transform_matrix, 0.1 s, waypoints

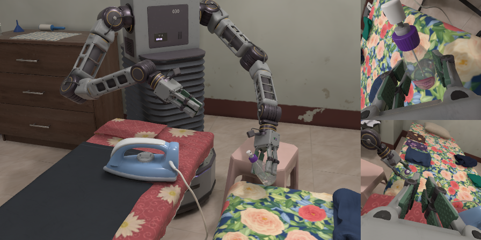R 626 -156 346, 70 52 -49, 61 -79 5, 15. L 777 56 109, 52 -49 -70, -85 -22 -47, 55. Camera 1624 -718 781, -82 42 -39, 46 89 -2
right matrix: 0.360 0.613 0.703 0.626 0.335 -0.788 0.516 -0.156 0.871 0.050 -0.489 0.346; gripper: 0.015
left matrix: -0.074 -0.853 0.516 0.777 -0.845 -0.222 -0.487 0.056 0.530 -0.472 -0.705 0.109; gripper: 0.055

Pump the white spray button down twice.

right matrix: 0.579 0.591 0.562 0.665 0.439 -0.807 0.395 -0.060 0.687 0.018 -0.726 0.273; gripper: 0.009
left matrix: 0.221 -0.762 0.609 0.772 -0.540 -0.616 -0.573 0.056 0.812 -0.202 -0.548 0.087; gripper: 0.045
